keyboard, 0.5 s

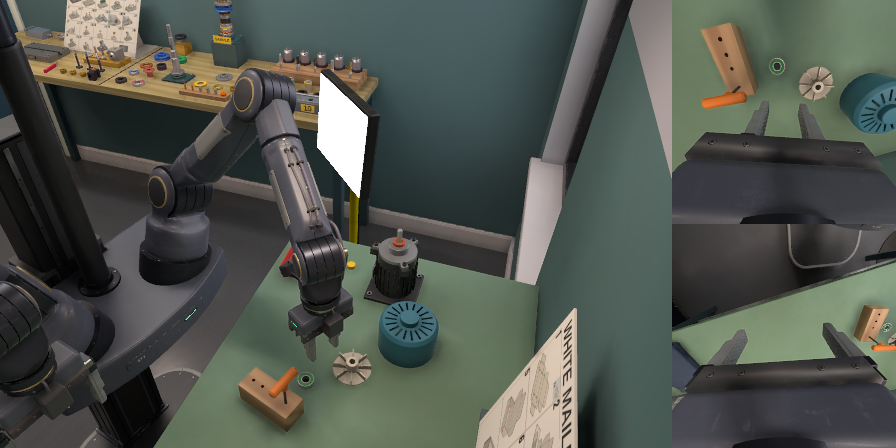R -381 669 380, 0 100 0, 52 0 85, 110. L -26 789 609, 1 100 0, 79 -1 62, 42. Camera 1751, 0 63 78, 100 0 0

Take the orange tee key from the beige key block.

L> a44 r21 s38 e47
